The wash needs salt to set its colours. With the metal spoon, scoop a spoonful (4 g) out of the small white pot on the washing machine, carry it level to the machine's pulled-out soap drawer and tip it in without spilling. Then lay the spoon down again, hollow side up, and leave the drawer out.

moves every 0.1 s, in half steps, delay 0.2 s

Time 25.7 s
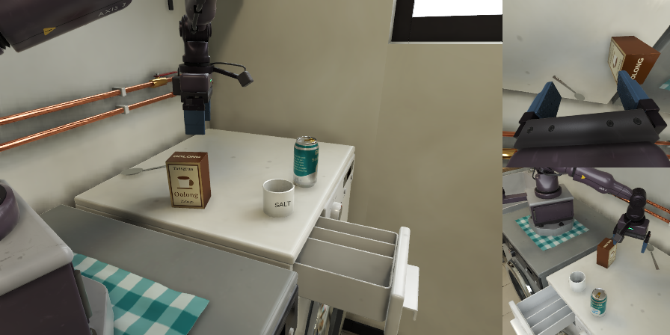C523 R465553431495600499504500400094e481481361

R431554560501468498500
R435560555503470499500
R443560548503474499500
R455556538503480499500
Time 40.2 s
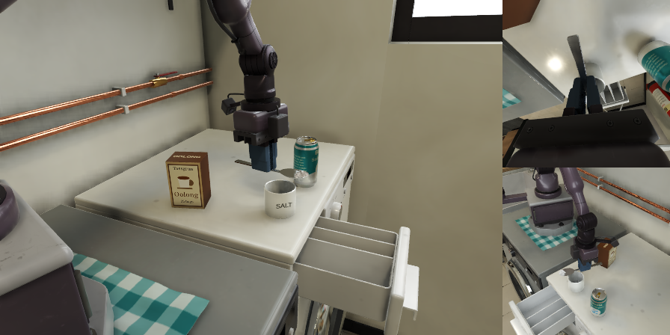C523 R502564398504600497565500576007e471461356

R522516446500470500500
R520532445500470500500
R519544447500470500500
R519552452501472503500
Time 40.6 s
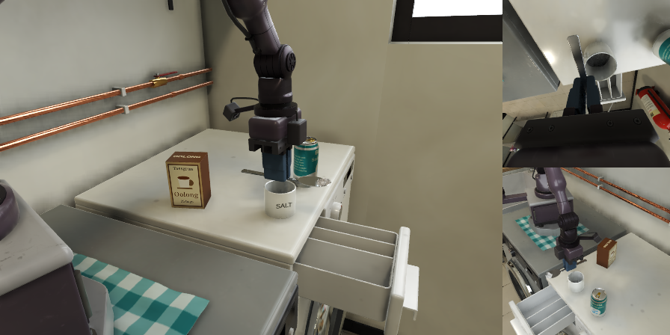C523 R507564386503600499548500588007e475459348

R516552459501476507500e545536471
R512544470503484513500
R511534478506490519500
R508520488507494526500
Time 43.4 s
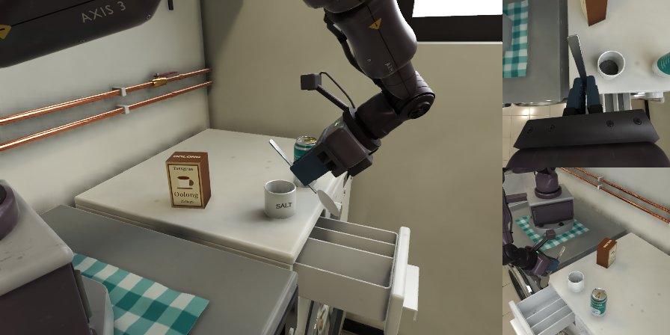C523 R513557379432568529539500592007e499485321

R474472552509536513500
R474476552510536512500
R474482552512534512500
R479492548514532513500
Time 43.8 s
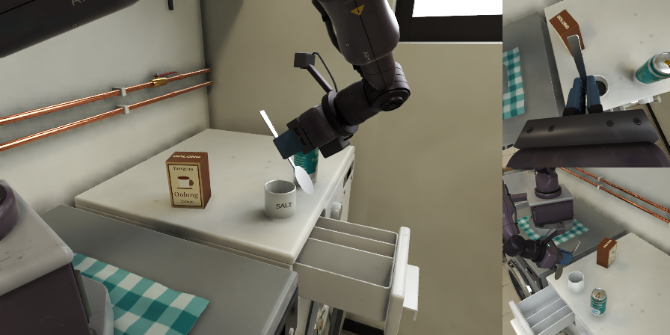C523 R508550390436559549561500579007e498480318

R482504540514528513500
R491526522519518516500
R500546504524508519500
R504554495526504519500e521602475
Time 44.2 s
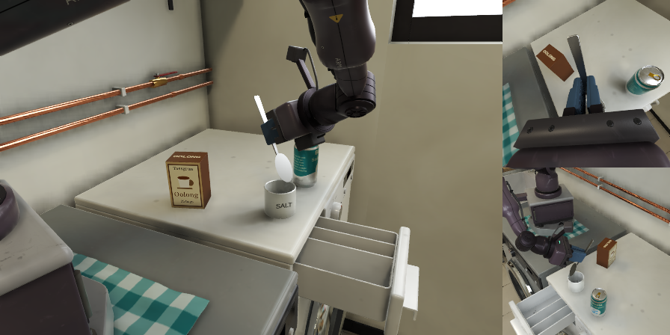C523 R503548400445548568578500563007e498481315

R503554495523502516500
R501544498
R500530500500498500500
R497520505486498488500
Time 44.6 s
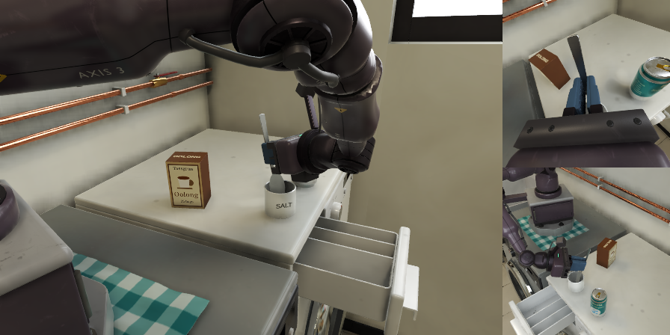C523 R503559401443527577581500559007e502500310

R496516507476500481500
R495516506470500479500
R496518503469500478500
R498520499469500478500
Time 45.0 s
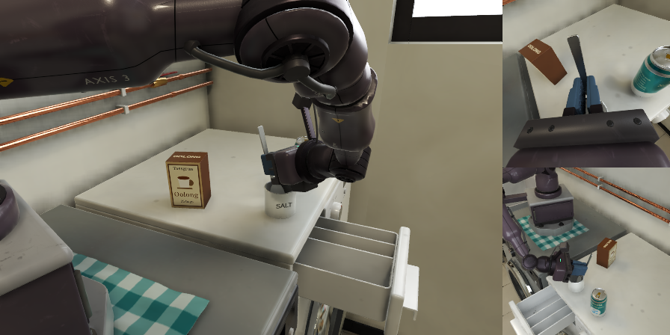C523 R503563402444536575580500560007e502498314

R499520497469500476500
R497516501469500476500
R494512508469500478500
R488506514469500478500
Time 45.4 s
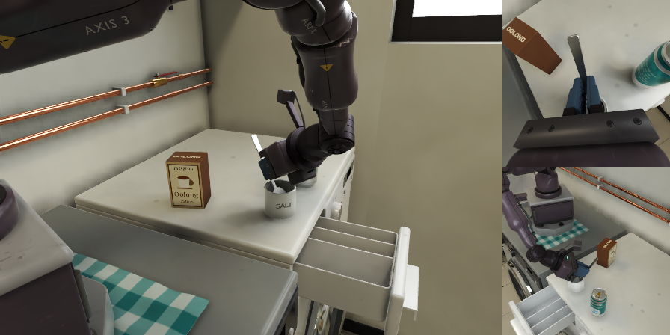C523 R502567402453561564580500560007e500487322

R485506517469500476500
R485508517469500476500
R488508516469500478500
R491502513474500481500
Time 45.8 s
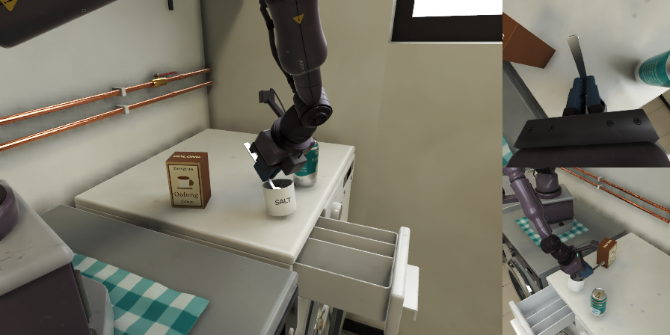C523 R500569404465581547580500560007e493476335

R496496507479500483500
R500496500479500483500
R502498496477500484500
R501504498474500481500
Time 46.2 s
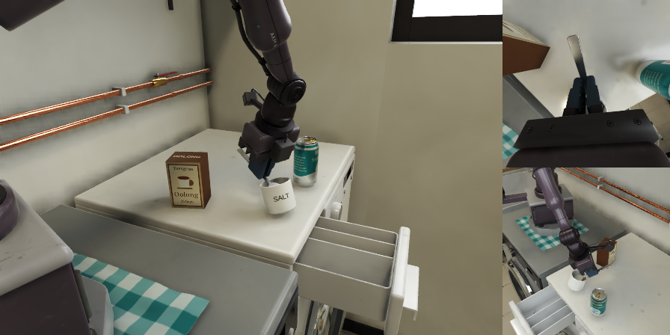C523 R498569407478593530580500560007e483469349

R498508504470500479500
R494506508469500478500
R494498508471500477500
R495486506477500480500
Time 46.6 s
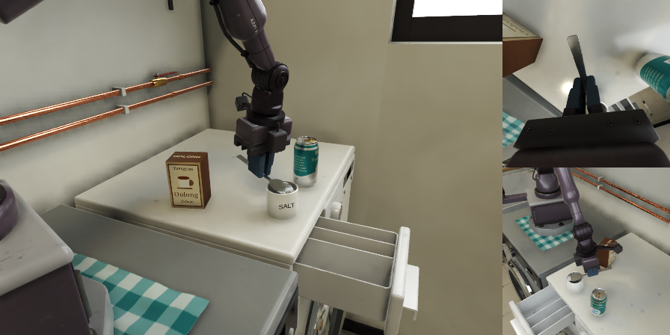C523 R499570407491599512580500560007e473467359

R496478503480500486500
R499482502488500492500
hold
R500500500
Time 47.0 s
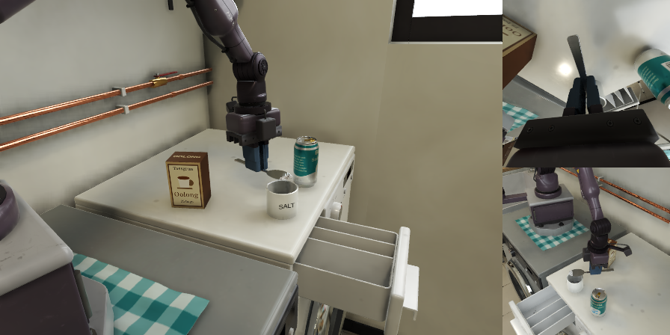C523 R498567408506600492580500560007e461467369

hold
hold
hold
R505500494502500501500
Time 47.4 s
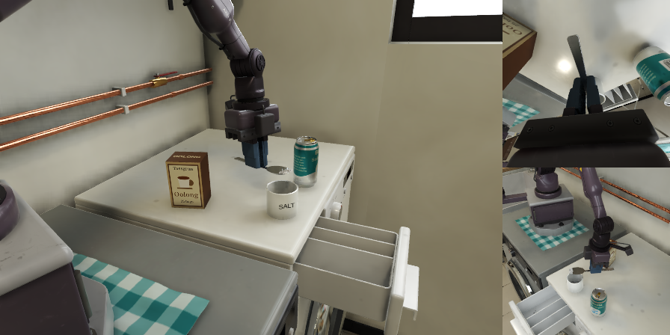C523 R498567408506599492580500559007e461467369

R511498487504500502500e517494484
R520494478505498504500
R524490469505496504500
R522486460505492504500
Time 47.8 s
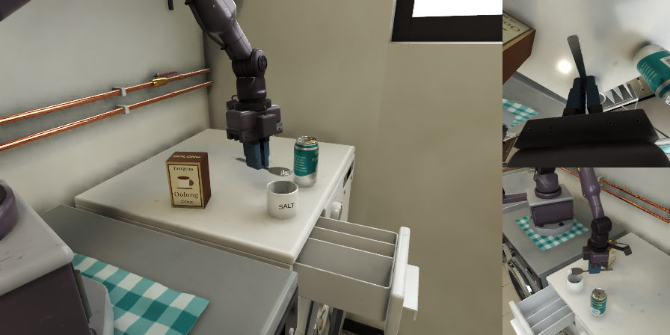C523 R499566407506600493580500560007e462466368

R517484452505486504500
R507484450503480504500
R498488450502474501500
R495496451500470500500
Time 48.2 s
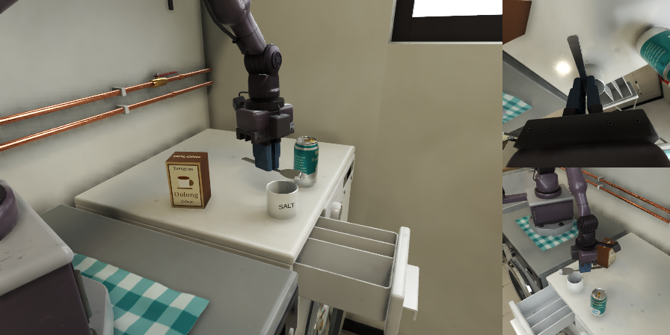C523 R503564399503600497576500564007e467462361

R500504451500468500500
R505512453500468500500
R510522456500468500500
R517532457500468500500
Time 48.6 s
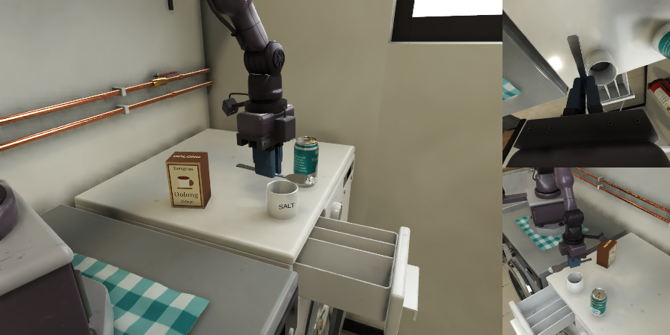C523 R503563388503600498561500579007e468457353

R522540460500468500500
R526546461499470502500
R527548467500474504500
R526542475504480511500
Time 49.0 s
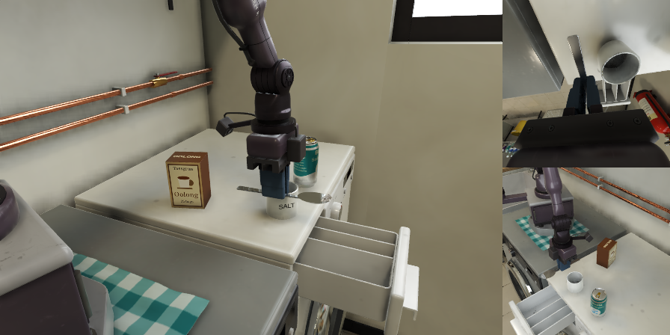C523 R506569379503600499540500591007e474459349

R522534482507484517500
R517522488507490526500
R512510495506496532500
R508500497509500536500
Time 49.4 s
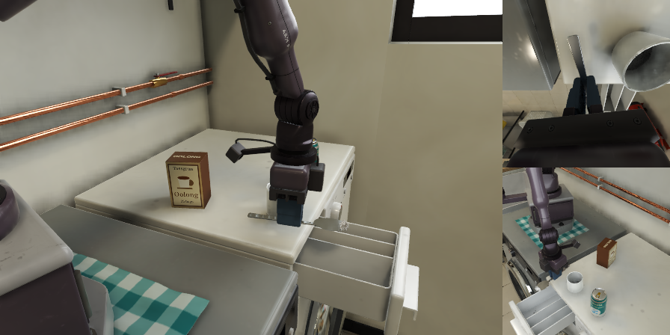C523 R511578373495600501525500597007e484467343

R507496499511500537500
R510492498508500538500
R510490498508500538500
R513490497508500538500
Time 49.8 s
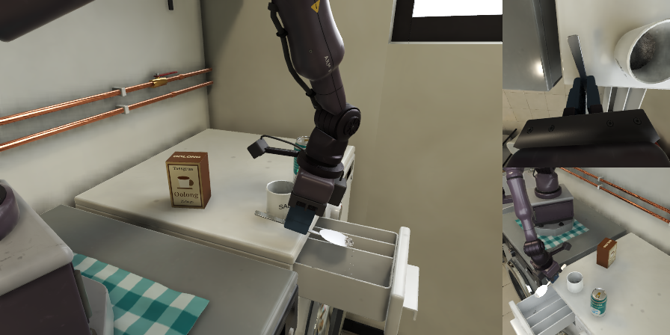C523 R513579372470595507523500597007e493476334

R513490497509500536500
R511492496507500530500
R508492497506500525500
R507494499504500520500
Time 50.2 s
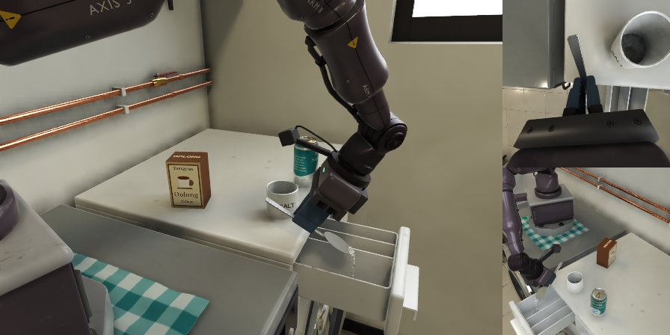C523 R516577372446583513523500597007e498487330

R505496498503500513500
hold
R500500500
hold
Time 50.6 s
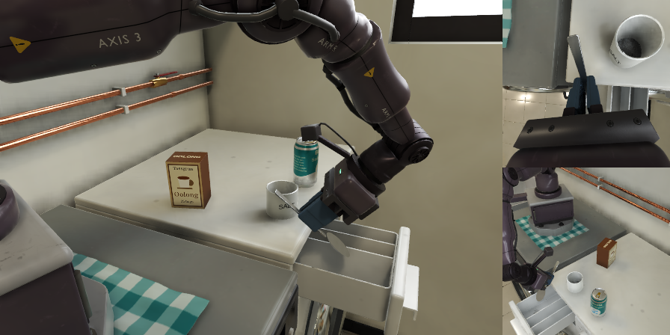C523 R517576371434573516523500597007e500495329

hold
R500476500e500486491
R500450500500498500500
R499434502499488497500
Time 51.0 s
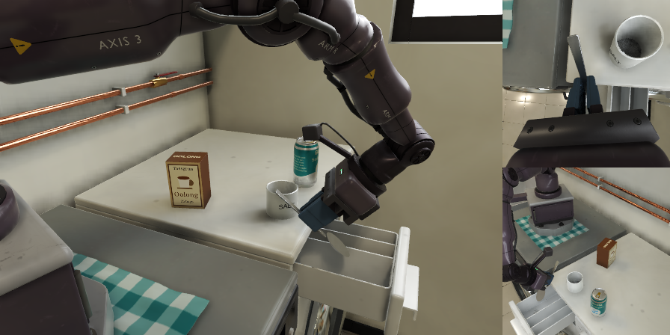C523 R517575371434573516523500597007e500495329

R496434503500478496500
R495448506499462493500
R494468508500450491500
R493480510501446489500
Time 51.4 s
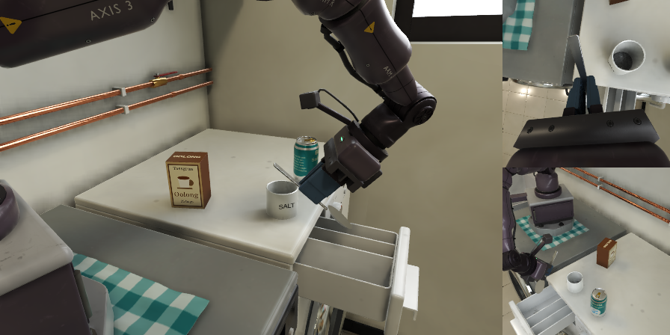C523 R517562372434575508512500599007e499486329

R496484509501444489500
R496484509502444492500
R496486509503444495500
R496486509503444495500
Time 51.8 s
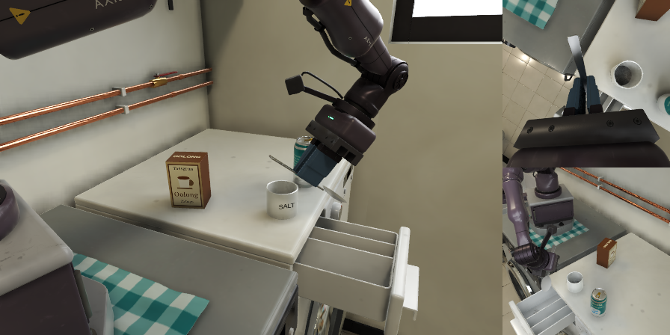C523 R516558374442580483472500596007e495483336

R495486511502444496500
R495486511500444500500e488496525
R495488511497444501500
R497488510496446503500
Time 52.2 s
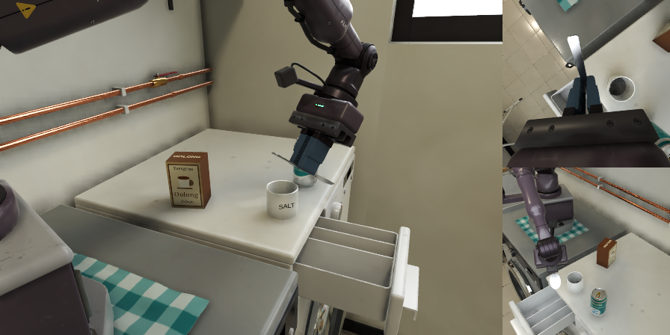C523 R515555376456582463435500576007e492481343

R497488512494446504500
R497488510491444505500
R497488510489444504500
R499488511485446504500
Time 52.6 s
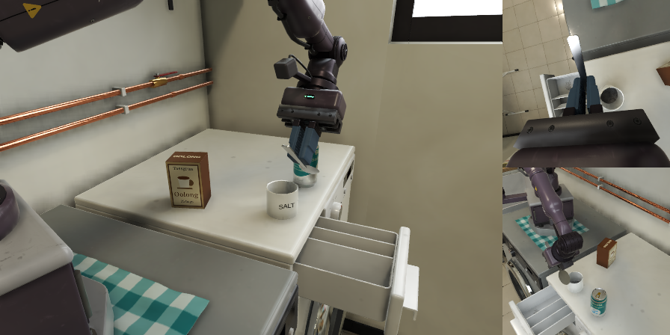C523 R514552378473579445410500544007e489480349

R498488513483448503500
R499490511482448500500
R499490511480448499500
R500490513479448498500e480494522
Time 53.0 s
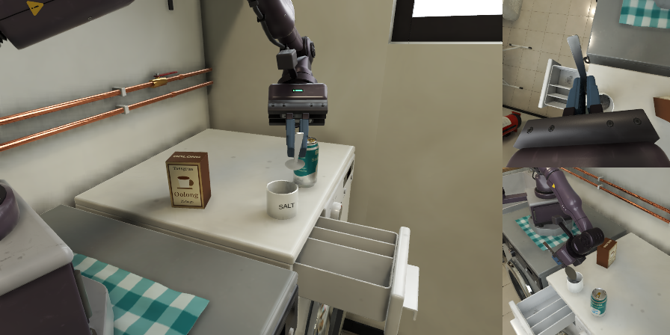C523 R514549381497571430400500505007e484479356

R500492513478448496500
R500496513479450492500
R503504513482454491500
R503524508487466494500
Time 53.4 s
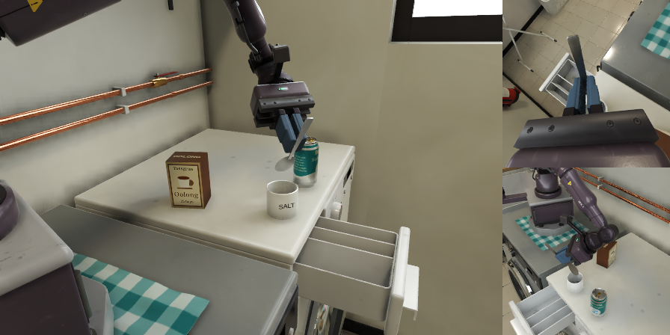C523 R514548383527559424406500467007e479478361

R500544504493482496500
R499556502491492496500
R498558504487498491500
R498550504487500491500
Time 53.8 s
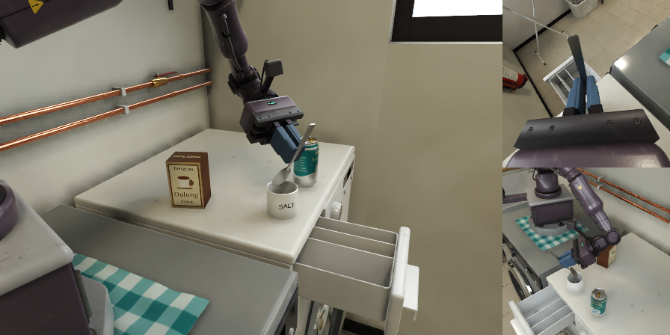C523 R514554385545551427415500448007e476479365

R498538504
R500526500507500504500
R502520496519500511500e522488477
R502518496527500518500
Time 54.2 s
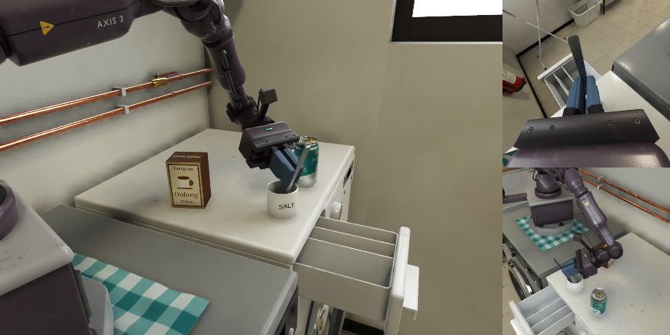C523 R514563386547544424415500447007e475490370

R500520500532500520500
R500518496532500520500
R504512491532500520500
R509508487534502521500
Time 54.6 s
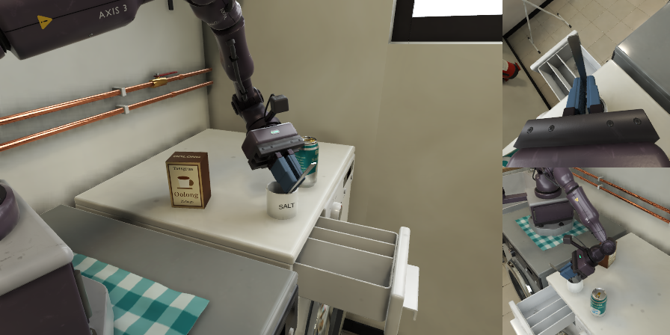C523 R514567385541564435415500447007e480486364

R511508483534502521500
R511508481532500520500
R511506483531500519500
R509502487527500518500
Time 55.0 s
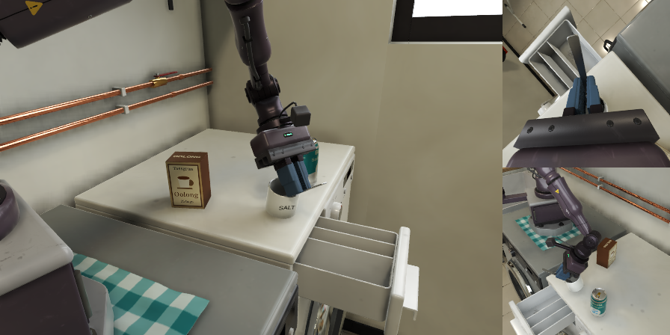C523 R516569382529583453415500448007e485478353

R506498492524500514500e520488445
R503496499522500513500e517492452
R497496505522500513500
R498502504525500517500
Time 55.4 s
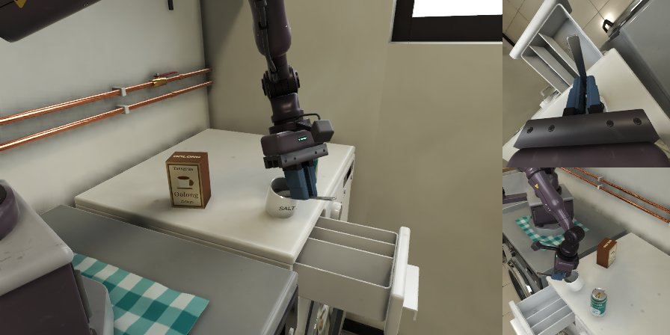C523 R517570380518594471415500448007e490475341

R502508496531500519500
R504506493532500520500
R506496492532500520500
R505484494527500518500
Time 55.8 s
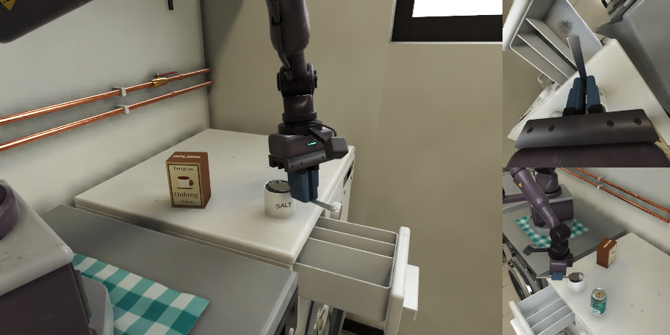C523 R517570380506599490415500448007e493474331

R503478495519500511500
R501484498511500505500
hold
hold
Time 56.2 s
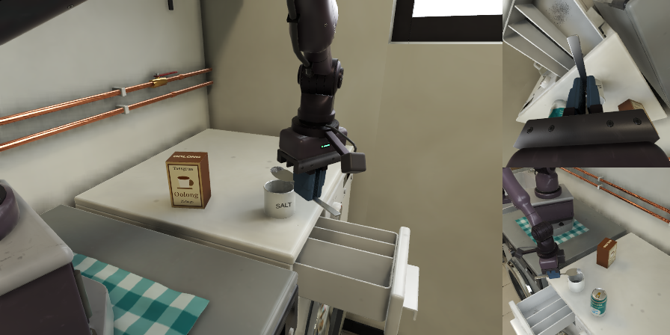C523 R518567378495600508415500448007e496475319

R500500500
hold
hold
R505498494
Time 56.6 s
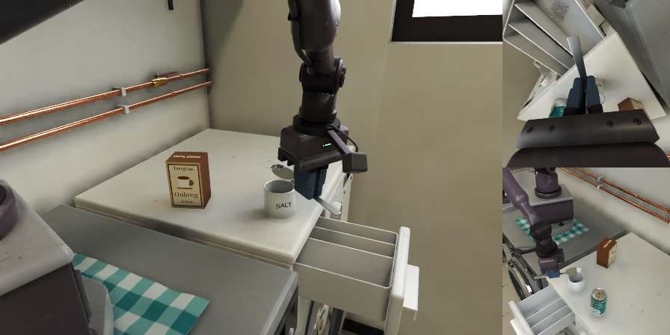C523 R518567378495599509415500448007e496475318

R511498487
R520500477498500499500
R531502468496498498500
R544506457496496498500
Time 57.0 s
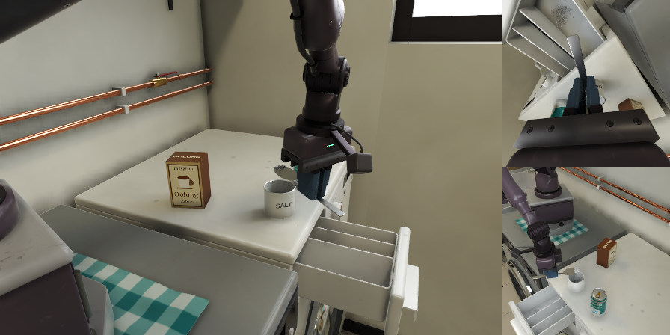C523 R520566377495599509415500448007e496475317

R551512451496494498500e510524471
R559520449496492498500
R561528448498490499500
R563534444499490497500e510530489
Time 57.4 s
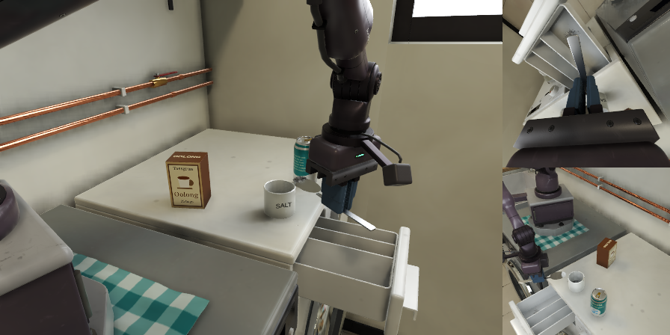C523 R529568367496600506417500445007e497478312

R564534447499488497500e510532494
R560532451497488496500
R552530457494490495500
R541522467487492489500
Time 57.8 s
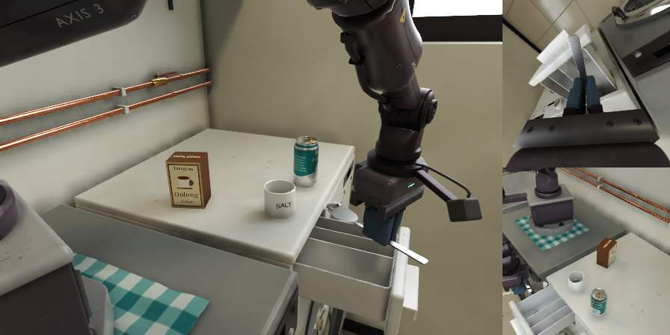C523 R543575356496600504422500438007e499485309

R529516477483494485500
R515508487478496480500
R504502495474498476500
R498496504472500475500
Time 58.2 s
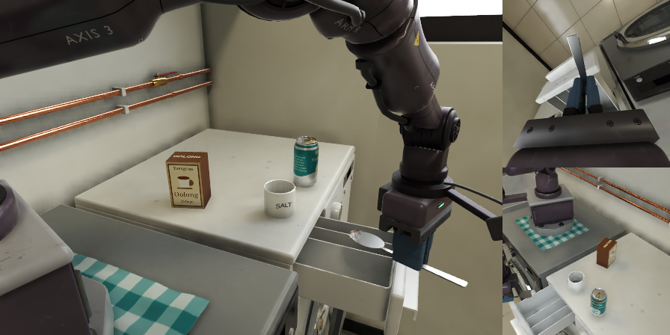C523 R551580349507599492425500434007e500489312

R495494506472500475500
R494492508472500475500
R491492509470500474500e487486558
R491490509470500474500
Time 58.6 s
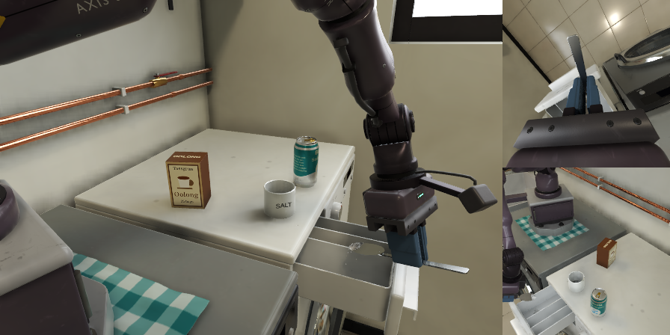C523 R550579350522594475426500433007e499484321

R491490509472500475500
R491490509477500478500
R494490508480500481500
R496492505486500488500
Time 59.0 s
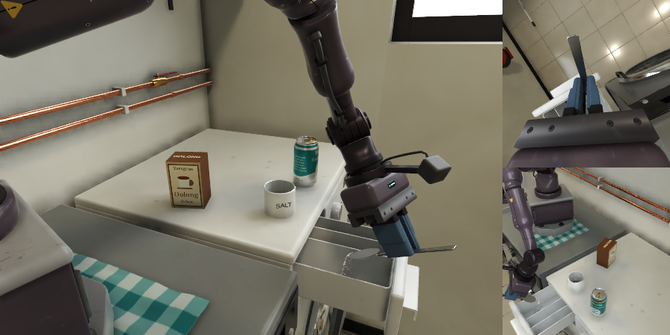C523 R548577352539581456425500433007e496482334

R496496503492500494500
R497500501495502496500
hold
R500500500500500500500
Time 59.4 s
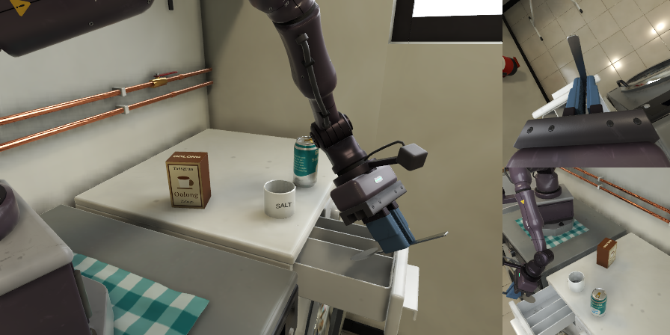C523 R547576353545573449425500433007e494482341

hold
R500498500
R500486500
R497470501
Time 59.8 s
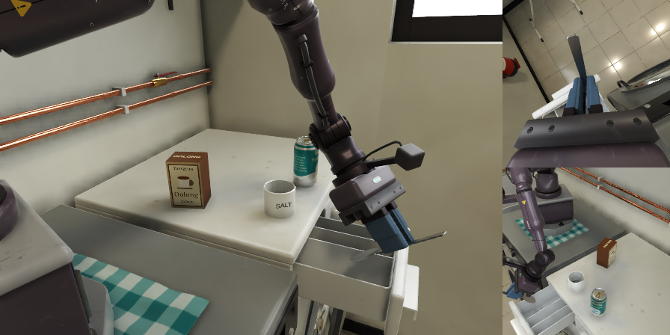C523 R547576353545573449425500434007e494483341

R493450501501500503500
R482440500505498504500
R458452504511494510500
R433474509517490515500e481444466
